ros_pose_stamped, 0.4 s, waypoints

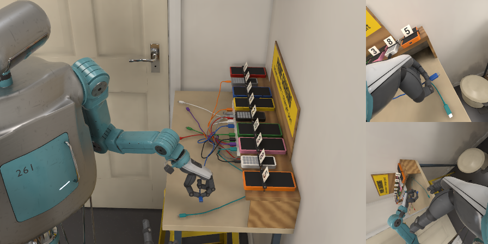R 433 125 201, -59 78 21, 35 48 -80, 96, tips 15 -12 123, 21 106 124, 4 106 125. L 342 402 75, 18 -16 -97, -65 -76 0, 0, tips 17 -38 106, 19 -52 108, 7 -45 63. Base. Camera 986 -414 1072, -55 62 -56, 75 67 0
right_pose: {position: {x: 0.4325, y: 0.1249, z: 0.2006}, orientation: {x: -0.509, y: -0.372, z: 0.016, w: 0.776}}
right_gripper: {position: 0.0960}
right_thumb: {thumb_x: 0.0151, thumb_y: -0.0120, thumb_z: 0.1231}
right_index: {index_x: 0.0212, index_y: 0.1057, index_z: 0.1242}
right_middle: {middle_x: 0.0041, middle_y: 0.1063, middle_z: 0.1253}
left_pose: {position: {x: 0.3416, y: 0.4019, z: 0.0748}, orientation: {x: 0.930, y: -0.346, z: 0.114, w: 0.044}}
left_gripper: {position: 0.0000}
left_thumb: {thumb_x: 0.0175, thumb_y: -0.0376, thumb_z: 0.1063}
left_index: {index_x: 0.0191, index_y: -0.0516, index_z: 0.1079}
left_middle: {middle_x: 0.0069, middle_y: -0.0450, middle_z: 0.0630}
base: {forward: 0.0000, left: 0.0000, turn_left: 0.000}

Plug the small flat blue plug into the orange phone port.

right_pose: {position: {x: 0.4325, y: 0.1248, z: 0.2008}, orientation: {x: -0.509, y: -0.372, z: 0.016, w: 0.776}}
right_thumb: {thumb_x: 0.0150, thumb_y: -0.0120, thumb_z: 0.1231}
left_pose: {position: {x: 0.3586, y: 0.4130, z: 0.1163}, orientation: {x: 0.984, y: -0.105, z: 0.143, w: 0.015}}
left_thumb: {thumb_x: 0.0194, thumb_y: -0.0527, thumb_z: 0.0979}
left_index: {index_x: 0.0221, index_y: -0.0381, index_z: 0.0985}
left_middle: {middle_x: 0.0068, middle_y: -0.0450, middle_z: 0.0632}
base: {forward: 0.0001, left: 0.0001, turn_left: 0.000}
